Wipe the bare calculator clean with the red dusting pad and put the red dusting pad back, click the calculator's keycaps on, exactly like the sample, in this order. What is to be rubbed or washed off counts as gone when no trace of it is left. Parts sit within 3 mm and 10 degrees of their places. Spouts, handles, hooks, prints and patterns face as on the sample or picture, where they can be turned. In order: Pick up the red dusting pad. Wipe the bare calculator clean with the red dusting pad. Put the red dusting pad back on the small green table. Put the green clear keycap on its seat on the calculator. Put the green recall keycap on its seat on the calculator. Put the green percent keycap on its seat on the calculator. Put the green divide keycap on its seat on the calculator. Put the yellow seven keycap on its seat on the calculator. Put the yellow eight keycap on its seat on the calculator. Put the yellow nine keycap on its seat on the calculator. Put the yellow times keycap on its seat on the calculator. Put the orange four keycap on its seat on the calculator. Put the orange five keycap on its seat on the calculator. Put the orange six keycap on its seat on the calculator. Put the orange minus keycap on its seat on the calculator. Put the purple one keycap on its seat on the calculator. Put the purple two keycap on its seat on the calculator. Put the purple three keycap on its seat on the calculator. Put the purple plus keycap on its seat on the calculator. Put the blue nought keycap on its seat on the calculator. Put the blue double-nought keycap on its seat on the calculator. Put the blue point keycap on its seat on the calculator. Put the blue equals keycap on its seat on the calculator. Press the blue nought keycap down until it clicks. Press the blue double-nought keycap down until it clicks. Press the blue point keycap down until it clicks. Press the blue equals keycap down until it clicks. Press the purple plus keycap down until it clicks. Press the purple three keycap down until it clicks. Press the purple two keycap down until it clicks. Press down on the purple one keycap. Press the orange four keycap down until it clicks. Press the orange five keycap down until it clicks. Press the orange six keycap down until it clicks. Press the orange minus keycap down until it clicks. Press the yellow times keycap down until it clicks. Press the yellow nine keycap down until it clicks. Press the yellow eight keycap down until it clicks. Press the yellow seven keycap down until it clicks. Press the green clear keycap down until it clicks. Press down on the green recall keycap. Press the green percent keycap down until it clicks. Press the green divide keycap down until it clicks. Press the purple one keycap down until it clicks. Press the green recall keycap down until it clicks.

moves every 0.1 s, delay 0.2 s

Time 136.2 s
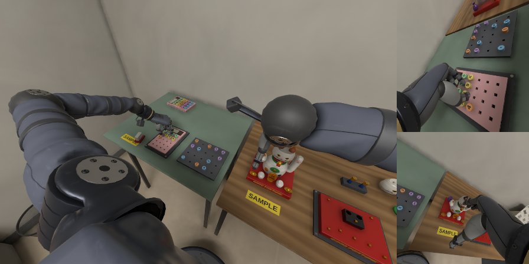C543 R549583317500600500567500574096t515488623i521606624m504606625r487607622l472604602e601530255 L462637391502600501403502476012t515472624i516434625m507456569r490460562l478460556e401553329

L551499494m500500502r500500502
L549499494r500500502l500500501
L544500495r500500502
L533504496
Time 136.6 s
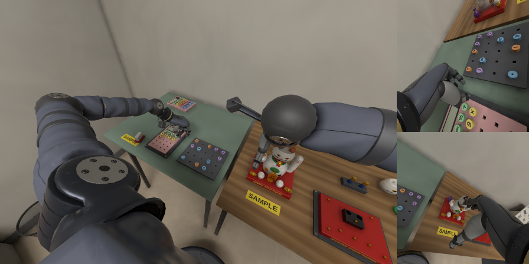C543 R549583317500600500567500574096t515488623i521606624m504606625r487607622l472604602e601530255 L485637388502600501403502477012t515472624i516434625m507456573r490460564l479461559e408560335

L521508497e512505509
L510510498
L503510499
L500511499
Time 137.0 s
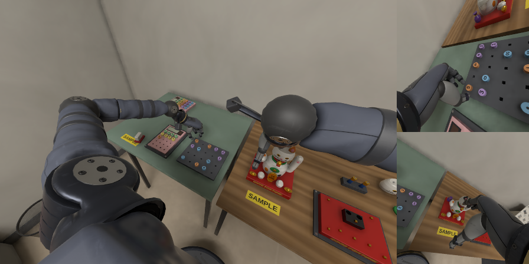C543 R549583317500600500567500574096t515488623i521606624m504606625r487607622l472604602e601530255 L498639387502600501403502477012t515472624i516434625m507457574r490460566l479461560e414563339

L500509500
hold
L500501500
hold
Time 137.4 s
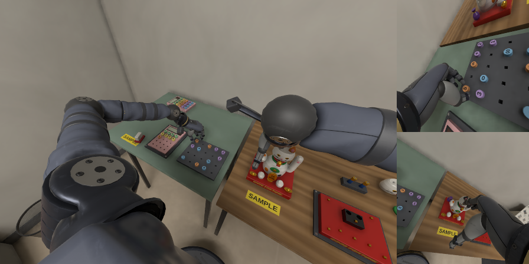C543 R549583317500600500567500574096t515488623i521606624m504606625r487607622l472604602e601530255 L498643386502600501403503476012t515472624i516434625m507457574r490460566l479461560e415564340

hold
Lt500497500i500504500
L500500500500499500500t500496500i500505500
Lt500496500i500505500
Lt500496500i500505500
Lt499500500i500502500
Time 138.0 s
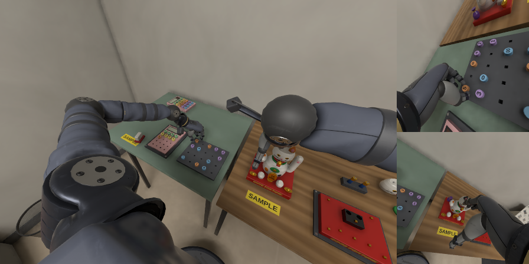C543 R549583317500600500567500574096t515488623i521606624m504606625r487607622l472604602e601530255 L498643386503600501403503476007t515470624i516438626m507457574r490460566l479461560e415564340

L500499500t500495499i501507498m500500499r500500499l500500499
L500495500t501489497i502512496m500500497r500500497l500500497
L500491500t502486496i502513495l501500497
L500488499t502486495m500500497r500500497
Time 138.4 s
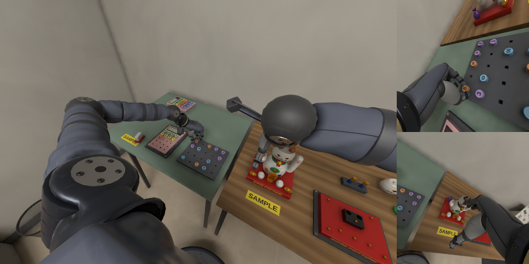C543 R549583317500600500567500574096t515488623i521606624m504606625r487607622l472604602e601530255 L498643386502600501403503476006t515469624i516440625m507456573r490460565l479461559e414564340

L498486500t501485495i502514495m500500497r500500497l501499497
L489486500m500500497
L479488501m500500497r500500497
L467493502t502486496m500500497r500500497l500500498
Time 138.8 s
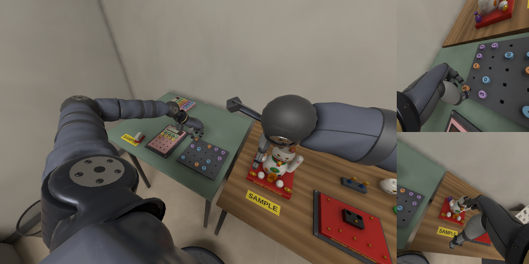C543 R549583317500600500567500574096t515488623i521606624m504606625r487607622l472604602e601530255 L496637386502600501403503476004t515468624i516440625m507456569r490460561l479460555e412562338

L458498502
L455500502m500500497r500499498l500500498
L455500502
L455500503m500500497r500499498l500499499
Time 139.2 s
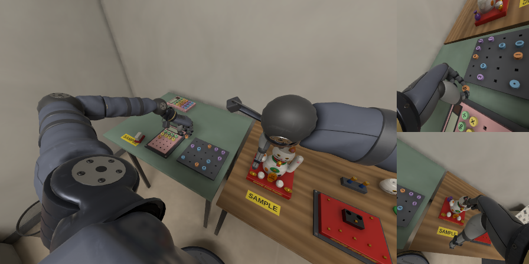C543 R549583317500600500567500574096t515488623i521606624m504606625r487607622l472604602e601530255 L479635387503600501403503476005t515468624i516441625m507456566r490460558l479460553e404556332

L456500503
L458500502
L462501502m499499499r499499499l500499499
L471505501
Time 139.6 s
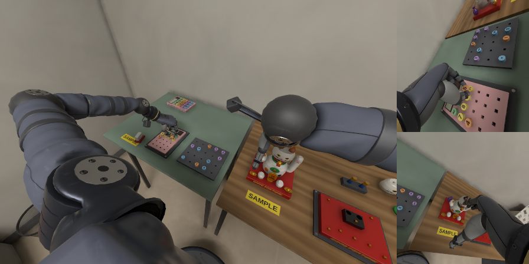C543 R549583317500600500567500574096t515488623i521606624m504606625r487607622l472604602e601530255 L460635388503600501403503475005t515468624i516441625m507456563r491459557l479459552e399551326

L482508501
L491509501r500498500
L497508500
L500505500
